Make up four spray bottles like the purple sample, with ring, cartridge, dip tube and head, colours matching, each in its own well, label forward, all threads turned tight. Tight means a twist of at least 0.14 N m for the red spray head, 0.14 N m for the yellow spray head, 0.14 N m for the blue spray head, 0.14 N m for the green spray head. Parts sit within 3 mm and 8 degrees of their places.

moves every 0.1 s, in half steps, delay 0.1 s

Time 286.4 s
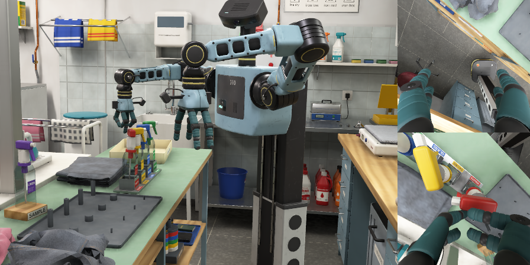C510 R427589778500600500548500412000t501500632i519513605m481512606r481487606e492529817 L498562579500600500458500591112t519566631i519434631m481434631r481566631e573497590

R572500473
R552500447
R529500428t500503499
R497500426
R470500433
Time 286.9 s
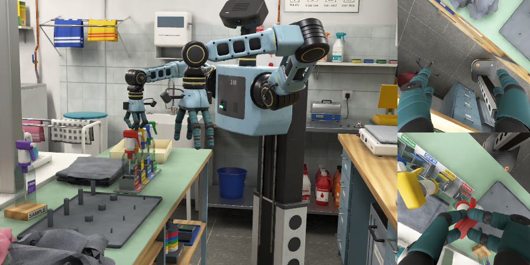C510 R438589771499600500548501412000t502499633i519513605m481512606r481487605e498525819 L498562579500600500458500591112t519566631i519434631m481434631r481566631e573497590

R446502451
R431502477
R430500507
R438500537
R458500561t499496502
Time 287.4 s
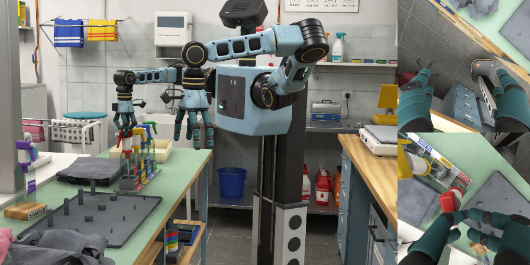C510 R427590764501600500548500412000t502504631i519513605m481512606r481487606e485532815 L498562578500600500458500591112t519566631i519434631m481434631r481566631e573497590

R482502574
R515502576t500497501
R543500567t500497501e561466521
R565500542t500497501
R576500516
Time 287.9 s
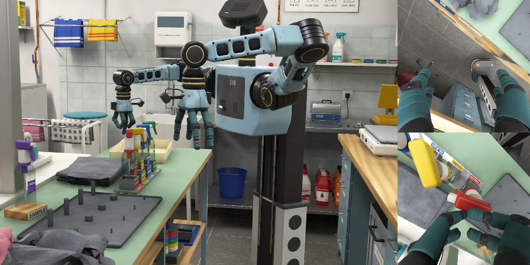C510 R426590777500600500548500412000t501500633i519513605m481512606r481487605e490529817 L498562579500600500458500591112t519566631i519434631m481434631r481566631e573497590

R574500485t500500499
R563500457t500501499
R538500436t500503499
R514500425t500503499
R483500428t500504499
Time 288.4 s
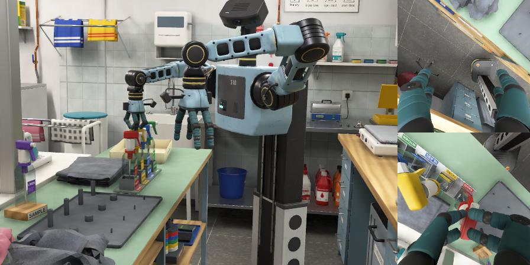C510 R438590773499600500548501412000t501498633i519513605m481512606r481487605e499524819 L498562579500600500458500591112t519566631i519434631m481434631r481566631e573497590

R454500439
R435500464t499504498
R428500493t499501499
R434500525
R448500551t499497501
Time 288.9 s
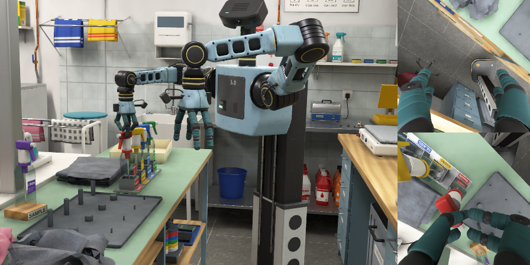C510 R428590764501600500548500412000t501505630i519513605m481512606r481487606e486532815 L498562578500600500458500591112t519566631i519434631m481434631r481566631e573497590

R471504570t499495502
R498502577
R530502571t500496501
R555502555t500496501
R567500533
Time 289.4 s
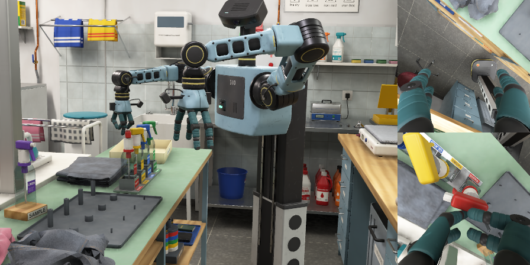C510 R425591776500600500548500412000t501501632i519513605m481512606r481487606e489530816 L497562578500600500458500591112t519566631i519434631m481434631r481566631e573497590

R565498510t499500500e551476511
R549498499t500501500
R529500495t500502499
Rt500503499
Rt500503499
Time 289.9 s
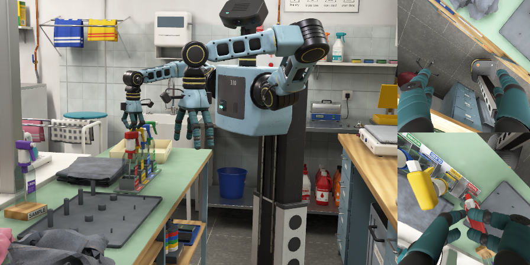C510 R435591779499600500548500412000t501498633i519513605m481512606r481487606e499524819 L498562579500600500458500591112t519566631i519434631m481434631r481566631e573497590

Rt500503499
Rt500503499
hold
Rt500503499
hold
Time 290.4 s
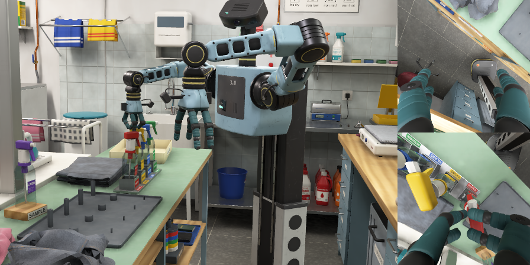C510 R435591779500600500548500412000t501500632i519513605m481512606r481487606e499524819 L498562579500600500458500591112t519566631i519434631m481434631r481566631e573497590

hold
R502488498
R502474498
R499460494
R495452485500498500500
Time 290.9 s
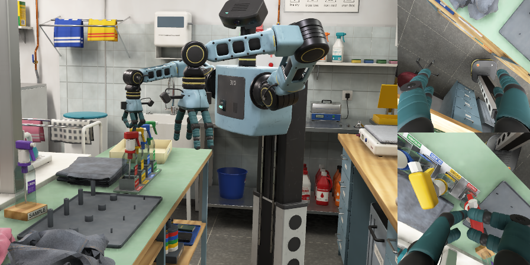C510 R435589778500600500548500412000t501502632i519513605m481512606r481487606e499524819 L498562579500600500458500591112t519566631i519434631m481434631r481566631e573497590

R489458474t500500499
R482472464500496500500t500498500
R482488464500496500500
R486496475
R492498486500498500500
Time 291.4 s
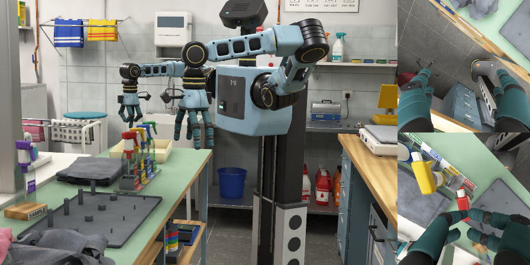C510 R432583773500600500550500413000t501501632i519513605m481512606r481487605e494526818 L498562578500600500458500591112t519566631i519434631m481434631r481566631e573497590

hold
hold
hold
hold
hold
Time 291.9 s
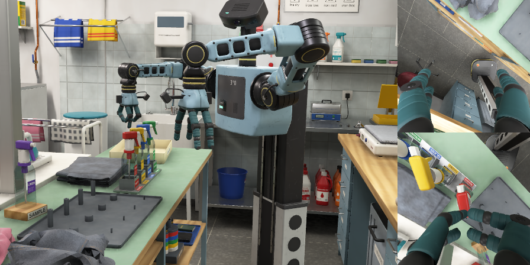C510 R431583772500600500550500414000t501500632i519513605m481512606r481487606e492528818 L498562579500600500458500591112t519566631i519434631m481434631r481566631e573497590

hold
hold
hold
hold
hold
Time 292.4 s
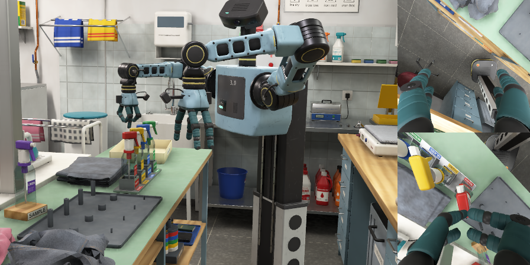C510 R431583772500600500550500414000t501500632i519513605m481512606r481487606e492528818 L498562579500600500458500591112t519566631i519434631m481434631r481566631e573497590

hold
R502500500t500499501i500500501m500501501r500500501
Rt503488504i500506510m500507510r500494510
Rt508467507i500523523m500523523r500477523
Rt513448502i500542525m500542525r500458525
Rt512450497i500543517m500543517r500456517
Rt508464493
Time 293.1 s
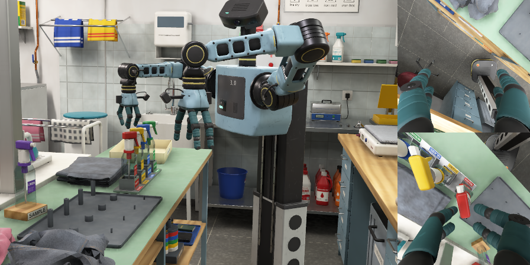C510 R431583772500600500550500414043t508472639i519531625m481531626r481469625e492528818 L498562579500600500458500591112t519566631i519434631m481434631r481566631e573497590

Rt505480494i500520500m500520500r500480500
Rt504491497i500510499m500510499
Rr500495499
Rt501506499i500493499m500493499r500507499
Rt500512500i500488500m500488500r500512500
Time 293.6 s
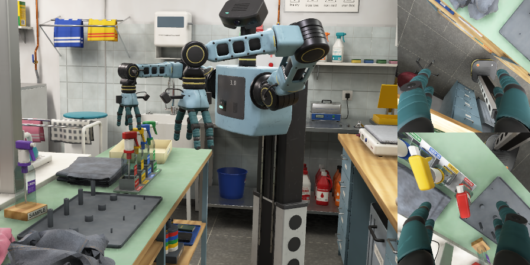C510 R431583772500600500550500414112t518434632i519566631m481566631r481434631e492528818 L498562579500600500458500591112t519566631i519434631m481434631r481566631e573497590

Ri500488500
Rt500511500i500489500m500489500r500511500
Rt500510500i500489500m500489500r500510500
Rt500510500i500489500m500489500r500510500
Rt500510500i500490500m500490500r500510500
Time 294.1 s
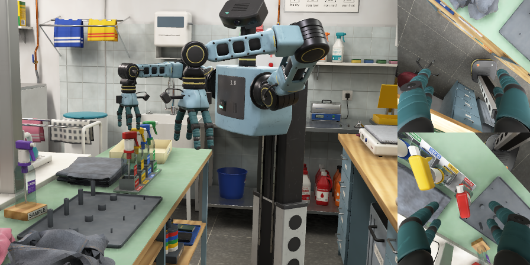C510 R431583772500600500550500413084t518450632i519550631m481551632r481449632e492528818 L498562579500600500458500591112t519566631i519434631m481434631r481566631e573497590

Rt500502500i500495500m500496500r500505500
Rt500510499i500483499m500484499r500517499
Rt500502500i500497500m500497500r500503500
Rt500511498i500484498m500484498r500515498
Rt500498500i500505500m500504500r500496500
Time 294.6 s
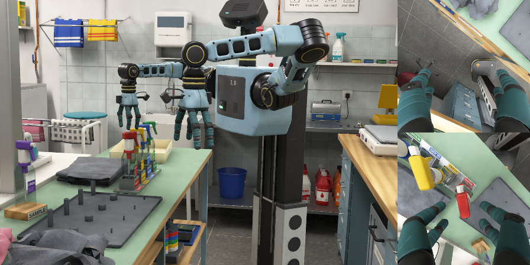C510 R431583772500600500550500413057t518462631i519535631m481536631r481464631e492528818 L498562579500600500458500591112t519566631i519434631m481434631r481566631e573497590

hold
hold
Ri500505500
hold
hold
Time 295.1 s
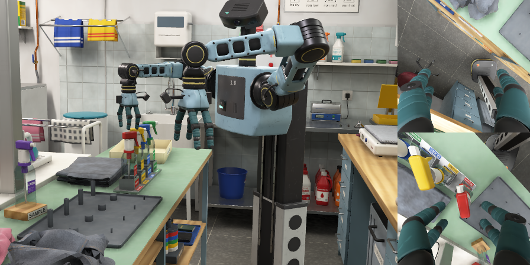C510 R431583772500600500550500414063t518460631i519540631m481539631r481461631e492528818 L498562579500600500458500591112t519566631i519434631m481434631r481566631e573497590

hold
R504504501500488500500t500507500i500493500m500493500r500507500
R504514503500476500500t500512500i500488500m500488500r500512500
R504530503500472500500t500512500i500488500
R504544501500476500500t500512500i500488500m500488500r500512500
R504544501500484500500t500512500i500488500m500487500r500513500
R502536500t500513500i500488500m500487500r500513500
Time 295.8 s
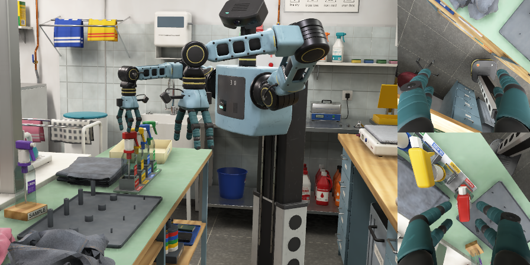C510 R431587772501600500561500420039t519473631i519528631m481528632r481472632e492528818 L498562579500600500458500591112t519566631i519434631m481434631r481566631e573497590

Rt500511500i500488500m500487500r500513500
Rt500506500i500495500m500494500r500506500
Rt500504498i500494498m500493497r500507497
R502506500t500512494i500482492m500481491r500519491
Rt500519490i500471485m500471484r500529484
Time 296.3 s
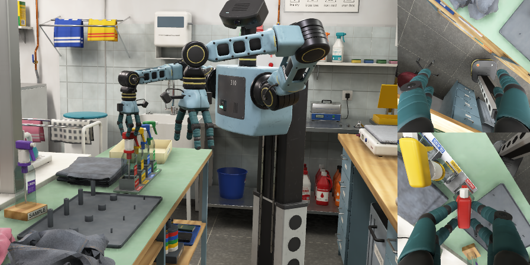C510 R431591772500600500564500423020t518483632i519519632m481518632r481482632e492528817 L498562578500600500458500591112t519566631i519434631m481434631r481566631e573497590

Rt500521490i500469484m500468483r500532483
R502502500500508500500t500521490i500469484
R502502500500542500500
R502502500500580500500
R502502500500612500500
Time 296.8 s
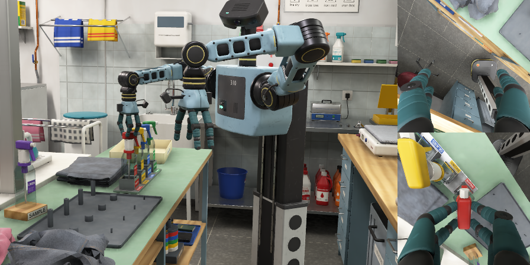C510 R431591772500600500559500419017t519484630i519518631m481517631r481483631e492528817 L498562578500600500458500591112t519566631i519434631m481434631r481566631e573497590

R502502500500624500500
R502502500500620500500
R502502500500606500500
R502502500500574500500
hold
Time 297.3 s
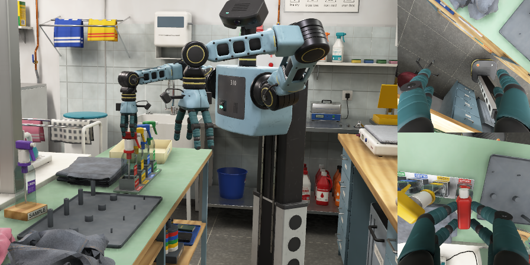C510 R431591772500600500488500401017t518484630i519518631m481517631r481484631e492527817 L498562578500600500458500591112t519566631i519434631m481434631r481566631e573497590

R502502500500520500500
Ri500472485m500467482r500528484
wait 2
R502500500t501517493i500479490m500474488r500521490
R502498502t500506498i500492497m500491497r500508497
R502488502500504500500t500499500i500501500m500501500r500499500e504504503
